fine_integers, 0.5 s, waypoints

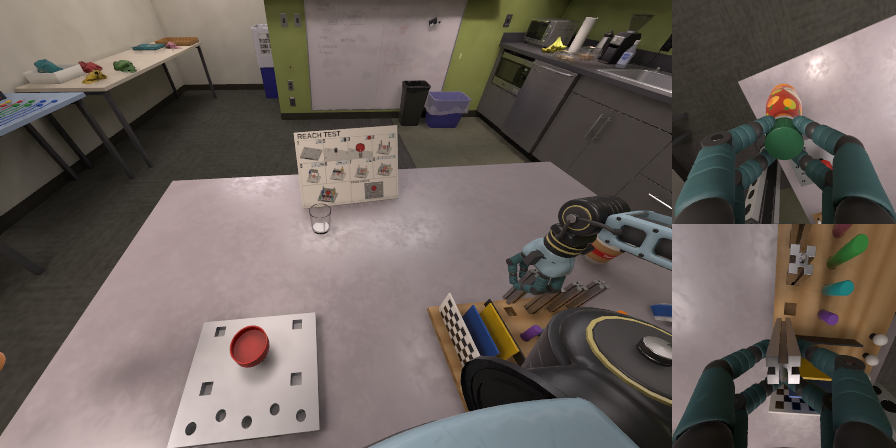R 211 -575 912, 1 0 -100, -97 26 -1, 18, tips 19 -17 130, 19 17 131, -19 6 127, -19 -6 127. L 490 470 1146, 0 0 -100, 74 -67 0, 16, tips 19 16 130, 19 -16 130, -19 -13 130, -19 12 130. Base. Camera 126 -35 1418, 64 -31 -70, -43 -90 0
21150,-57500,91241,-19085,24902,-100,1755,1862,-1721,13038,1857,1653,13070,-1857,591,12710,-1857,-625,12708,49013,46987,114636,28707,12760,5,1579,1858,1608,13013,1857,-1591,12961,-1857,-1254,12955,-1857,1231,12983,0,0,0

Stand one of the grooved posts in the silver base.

28194,-48846,94678,-24070,20202,-96,299,1862,-530,12640,1857,-231,12279,-1857,-94,12417,-1857,132,12420,48956,47031,114848,28765,12792,-48,44,1739,-883,11723,2357,2011,10559,-1257,1546,11255,-1257,-1666,11185,-21,-13,1
